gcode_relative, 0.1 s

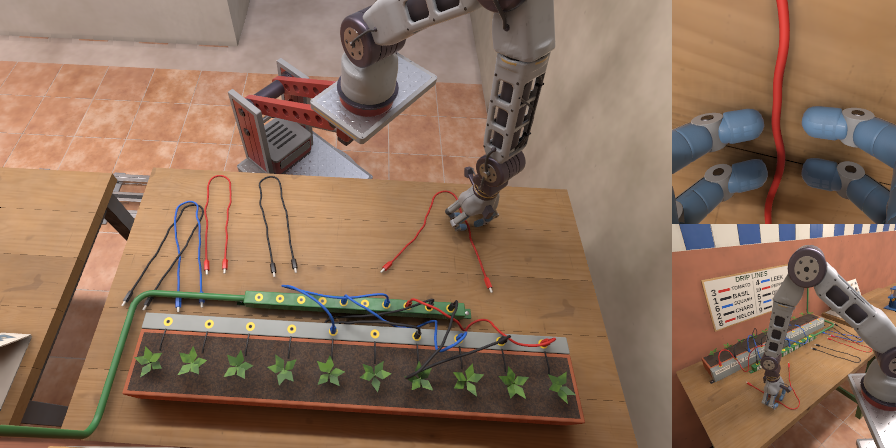R 703 -72 0, 0 1 -100, 52 85 1, 22, tips 18 -19 131, 18 19 131, -18 19 130, -18 -19 130. Base. Camera 810 -717 939, -33 36 -87, 72 69 1

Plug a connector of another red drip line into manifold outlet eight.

G91 G1 X-0.2 Y0.5 Z1.5 A0.0 B0.0 C0.0 S21.4
M100 (middle) 0.0 1.0 0.0
M100 (ring) 0.0 -1.0 0.0
